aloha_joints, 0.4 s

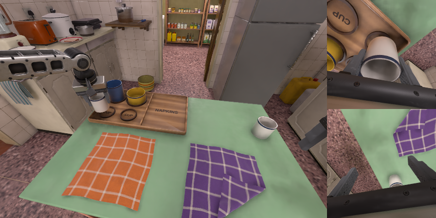R joints 136 81 -122 123 -77 97 -130, 330 -340 198, 0 0 -100, 15 99 0, 110. L joints 103 58 -114 86 89 -71 54, 520 378 93, 17 8 -98, -44 90 0, 66. Torso joints 372. Base. Camera 123 14 452, 74 13 -67, 17 -99 0
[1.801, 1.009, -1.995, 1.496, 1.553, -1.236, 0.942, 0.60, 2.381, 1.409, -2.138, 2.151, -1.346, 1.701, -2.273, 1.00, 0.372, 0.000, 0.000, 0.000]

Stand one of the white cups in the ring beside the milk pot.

[1.757, 0.936, -2.036, 1.393, 1.576, -1.156, 0.915, 0.51, 2.382, 1.410, -2.138, 2.150, -1.345, 1.701, -2.274, 1.00, 0.371, 0.000, 0.000, 0.000]
